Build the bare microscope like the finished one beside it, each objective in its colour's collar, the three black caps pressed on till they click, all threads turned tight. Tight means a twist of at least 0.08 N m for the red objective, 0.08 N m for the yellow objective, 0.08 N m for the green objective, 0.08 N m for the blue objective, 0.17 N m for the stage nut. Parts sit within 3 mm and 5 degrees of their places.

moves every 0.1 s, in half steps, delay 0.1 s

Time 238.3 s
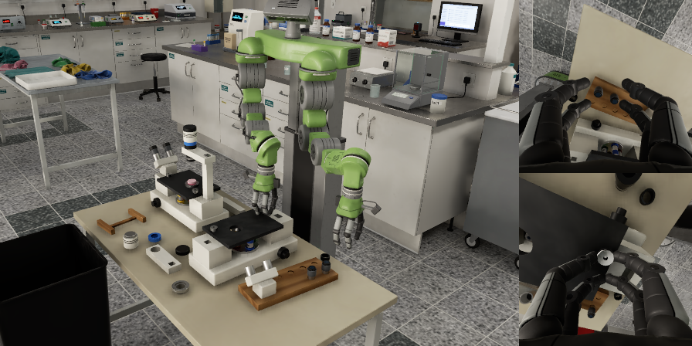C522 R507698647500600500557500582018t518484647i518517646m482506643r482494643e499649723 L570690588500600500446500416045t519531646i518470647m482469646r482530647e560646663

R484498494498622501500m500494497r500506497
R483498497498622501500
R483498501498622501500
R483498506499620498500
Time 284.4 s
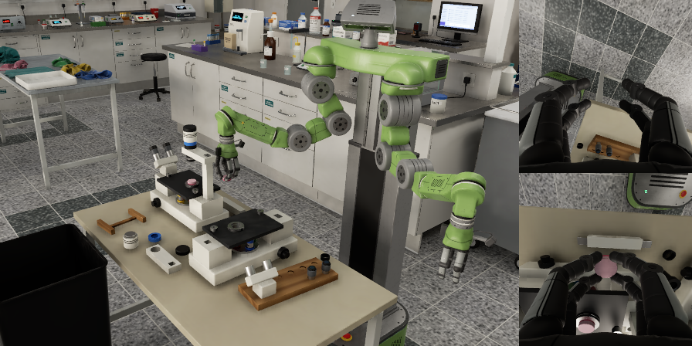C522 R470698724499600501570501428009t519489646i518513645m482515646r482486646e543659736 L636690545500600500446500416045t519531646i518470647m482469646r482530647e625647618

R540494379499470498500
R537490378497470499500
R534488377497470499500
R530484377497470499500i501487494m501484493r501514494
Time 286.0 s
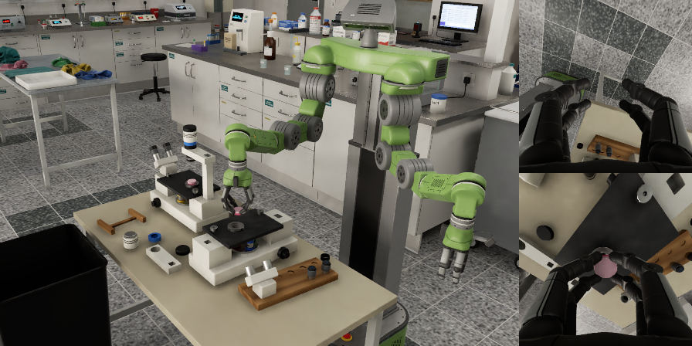C522 R483685624500600502599500488009t519488646i518513645m482515646r482486646e524639687 L636690545500600500446500416045t519531646i518470647m482469646r482530647e625647619

Ri501487495m501485494r501514494
Ri501487495m501485494r501514494
Ri501487495m501485494r501515494
R501498502i501487495m501485494r501515494
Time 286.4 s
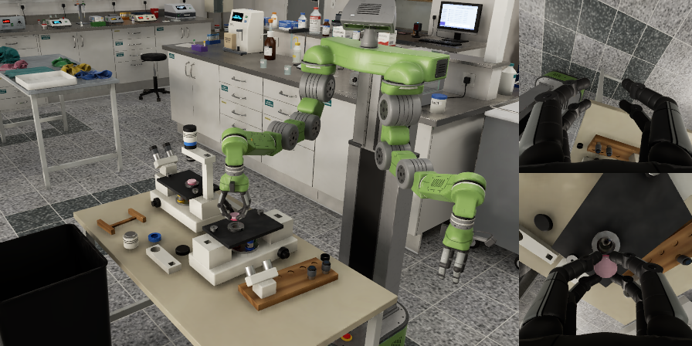C522 R481686619500600500599500488009t519488646i518513645m482515646r482486646e523638683 L636690545499600500446500416045t519531646i518470647m482469646r482530647e625647619

Ri501487495m501485494r501514494
R501506506i501487495m501485494r501514494
R501516517i501487495m501485494r501515494
R503524527i502487495m502485494r501515494
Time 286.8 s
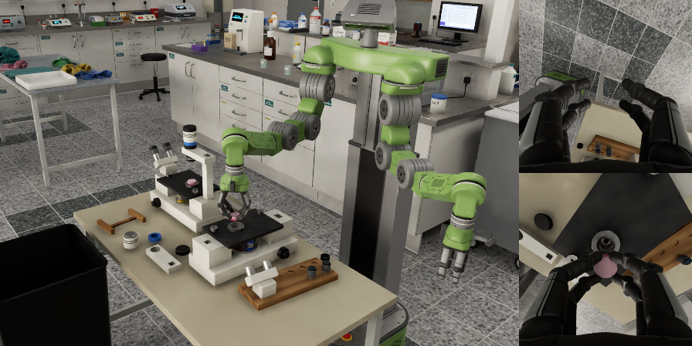C522 R481686619499600500599501488009t519488646i518513645m482515646r482486646e523639683 L636690545499600500446500416045t519531646i518470647m482469646r482530647e625647619

R504524529i502487495m502485494r502515494
R504522523i502487495m502485494r502514494
R503522512i502487495m502485494r502515494
R502518504i502487495m502485494r502515494
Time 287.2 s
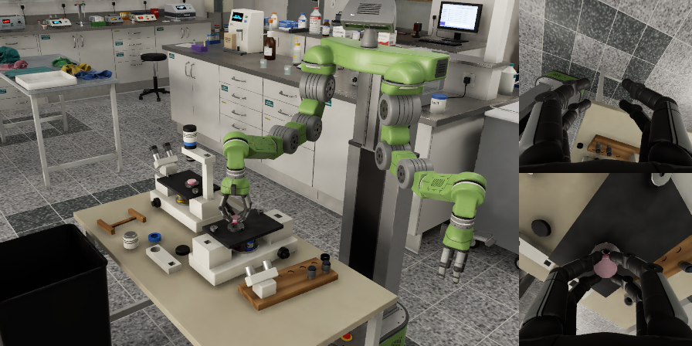C522 R482691624499600500599501488009t519488646i518513645m482515646r482486646e524644687 L636690545499600500446500416045t519531646i518470647m482469646r482530647e625647619

R501514502i502487495m502485494r502515494
R499512503i502487495m502485494r502515494
R500510504i502487495m502485494r502515494
R502508504i502487495m502485494r502515494
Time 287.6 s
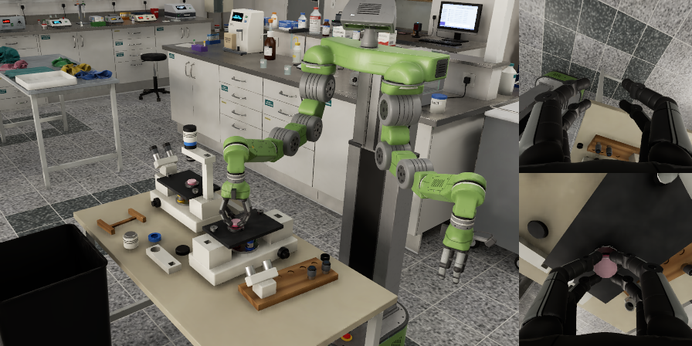C522 R482695624499600500599501488009t519488646i518513645m482515646r482486646e524646687 L636690545499600500446500416045t519531646i518470647m482469646r482530647e625647619

R502506504i502487495m502485494r502515494
Ri502487495m502485494r502515494
Ri502487495m502485494r502515494
Ri502487495m502485494r502515494
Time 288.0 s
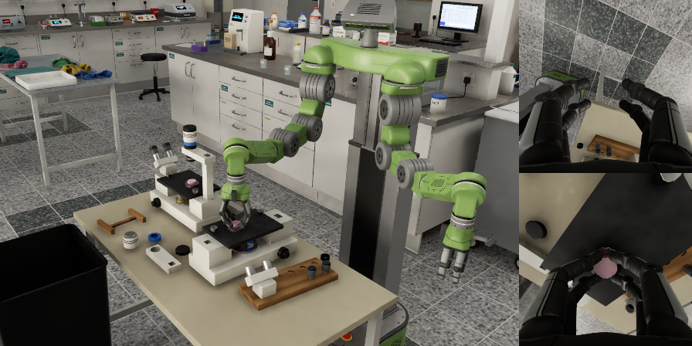C522 R482696624499600500599501488009t519488646i518513645m482515646r482486646e525647687 L636690545499600500446500416045t519531646i518470647m482469646r482530647e625647619

Ri502487495m502485494r502515494
Ri502487495m502485494r502515494
Rt499505498i501493497m501492497r501508497
Rt500499500i500499500m500499500r500501500
Ri500501500m500501500r500499500
Rt500499500i500501500m500501500r500499500
Rt500498500i500502500m500502500r500498500
Rt500497500i500503500m500503500r500498500
Rt499490500i500509500m500508500r500492500
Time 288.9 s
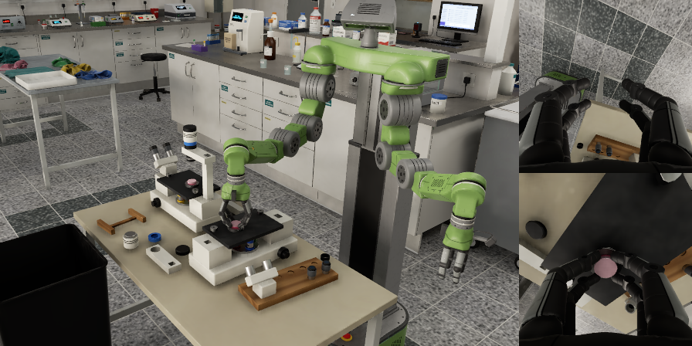C522 R482696624499600500599501488014t519486646i518516646m482517646r482484646e524647687 L636690545499600500446500416045t519531646i518470647m482469646r482530647e625647619

Rt499489501i500510501m500510501r500490501
Rt499490501i500510501m500510501r500490501
Rt500496500i500508501m500508501r500492501
Rt500501500m500504501r500499500
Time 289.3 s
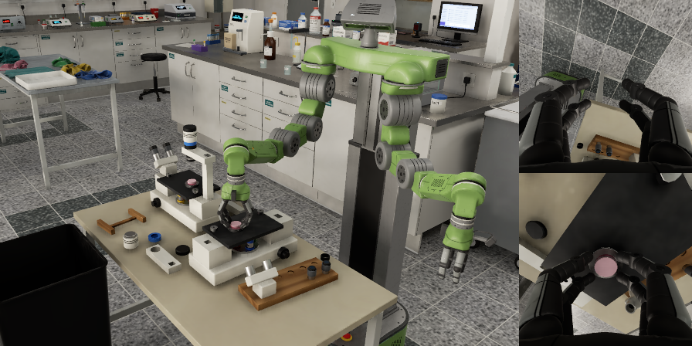C522 R482696624499600500599501488033t518474647i518524646m482526646r482474647e524647687 L636690545499600500446500416045t519531646i518470647m482469646r482530647e625647619

Ri500502501m500497500r500503500
Ri500497500m500495500r500504500
Ri500495500
hold
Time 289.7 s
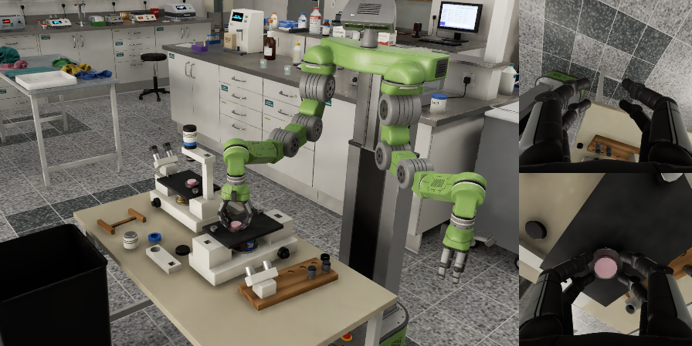C522 R482696624499600500599501488035t518476647i518527647m482525647r482476647e525647687 L636690545499600500446500416045t519531646i518470647m482469646r482530647e625647619

Rt500504499i500495499m500495499r500505499
R499500503t500509498i500490497m500489497r500512497
R498500505t500510497i500487496m500486496r500515496
Rt500506498i500491497m500490497r500511497
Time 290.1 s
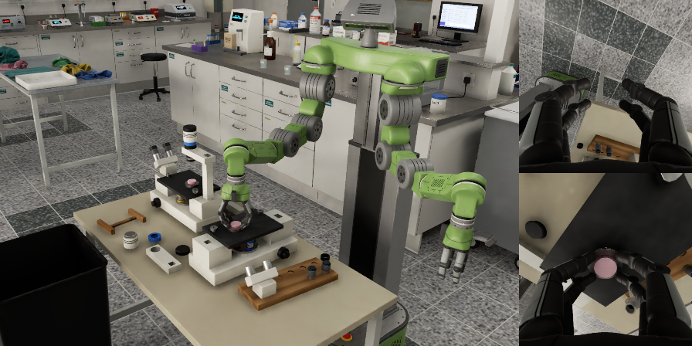C522 R482696624499600500599501488028t518479646i518523646m482524646r482477647e525647687 L636690545499600500446500416045t519531646i518470647m482469646r482530647e625647619

Rt500504499i500494498m500492498r500508498
Rt500502499i500496498m500494498r500506498
R500500504t500501500i500497499m500495499r500504499
R500496504i500498499m500497499r500503499
R500484504t500499500i500499500r500502499
R504468505m500498499
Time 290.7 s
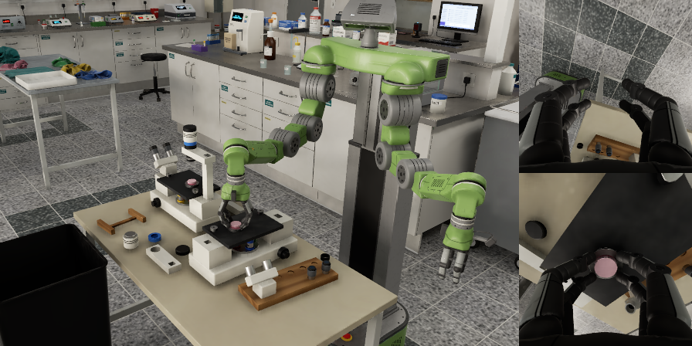C522 R482696624500600500599500488028t518479646i518524646m482524647r482477647e524647688 L636690545499600500446500416045t519531646i518470647m482469646r482530647e625647619

R521450504501504502500t500497500i500500501m500499500r500499500
R546444504500506500500
R581452505500512500500m500501501
R611470507500518500500
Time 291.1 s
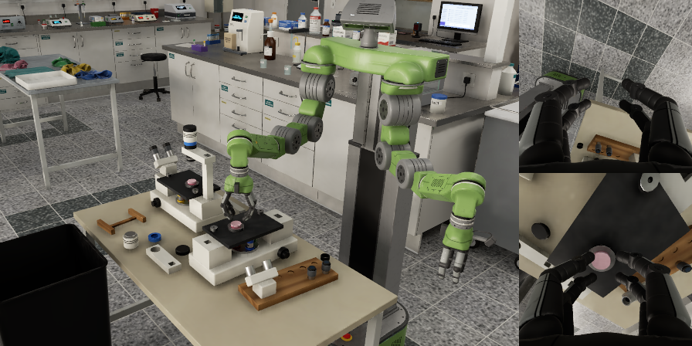C522 R486688624499600500599501485030t518477646i518523647m482523646r482478646e527644688 L636690545500600500446500416045t519531646i518470647m482469646r482530647e625647619

R628492506500520500500
R628510506501520497500
R626530507501520497500
R621544507501520497500
